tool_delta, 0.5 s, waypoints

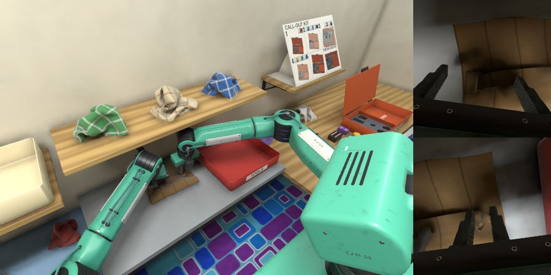R -105 727 710, -13 97 20, 84 0 55, 24. L -227 724 626, -14 92 36, 94 1 34, 104. Base. Camera 1605, 0 61 79, 100 1 0

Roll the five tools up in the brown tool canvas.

R501514486500523500506 L497513493488516537500 B500500500
